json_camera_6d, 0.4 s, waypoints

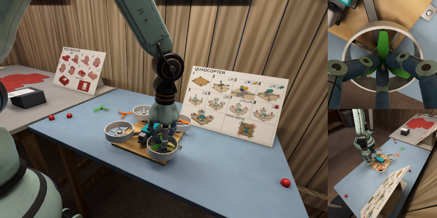R -5 111 512, -5 90 44, 92 21 -32, 10, tips 0 -13 146, 12 7 146, -11 7 146. Base. Camera 406, 7 -89 -45
{"arm": {"position": [-0.005, 0.111, 0.512], "rotation": [0.385, -0.386, 0.838, 0.921, 0.214, -0.324], "gripper": 0.010, "thumb": [0.000, -0.013, 0.146], "index": [0.012, 0.007, 0.146], "middle": [-0.011, 0.007, 0.146]}, "base": [0.000, 0.000, 0.000]}

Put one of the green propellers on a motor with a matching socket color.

{"arm": {"position": [-0.005, 0.109, 0.511], "rotation": [0.385, -0.387, 0.838, 0.921, 0.214, -0.324], "gripper": 0.020, "thumb": [0.000, -0.019, 0.147], "index": [0.017, 0.010, 0.147], "middle": [-0.016, 0.009, 0.147]}, "base": [0.000, 0.000, 0.000]}
